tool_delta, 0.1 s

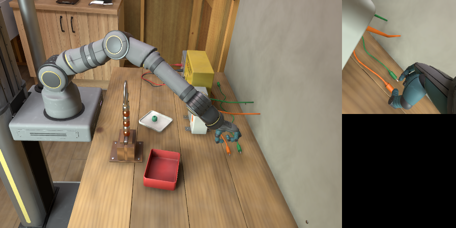R 251 603 685, 14 99 1, 99 -14 7, 14, tips 14 21 91, 14 58 92, 5 37 62. Base. Camera 644, 5 58 81, 100 -8 0

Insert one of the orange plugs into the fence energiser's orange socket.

R500506516500500504499t500500500i500500500m500500500 B500500500
